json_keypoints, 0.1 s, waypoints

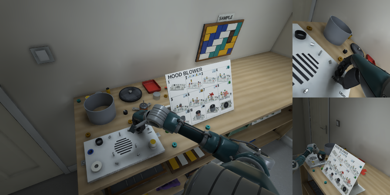R 447 -365 913, 9 -1 -100, 98 -20 9, 15, tips 15 33 123, 24 64 125, 6 60 124, -10 43 56, -22 42 51. Base. Head -46 40. Camera 107 -66 1494, 53 -55 -64, -72 -69 0
{"arm": {"points": [436.5, -363.2, 1032.9, 429.8, -361.4, 911.9, 463.8, -368.3, 914.9], "thumb": [15.2, 32.6, 123.4], "index": [24.2, 64.4, 125.3], "middle": [6.2, 60.4, 123.8], "ring": [-10.3, 43.1, 56.2], "little": [-21.8, 41.5, 51.2]}, "base": [0.0, 0.0, 0.000], "head": [-0.806, 0.697]}

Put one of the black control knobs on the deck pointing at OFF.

{"arm": {"points": [437.7, -363.9, 1033.1, 437.0, -363.0, 912.6, 456.6, -366.7, 914.2], "thumb": [16.2, 39.6, 121.4], "index": [23.2, 60.4, 124.3], "middle": [6.2, 58.4, 122.8], "ring": [-10.6, 42.7, 55.7], "little": [-21.2, 40.7, 51.9]}, "base": [0.1, 0.0, 0.000]}
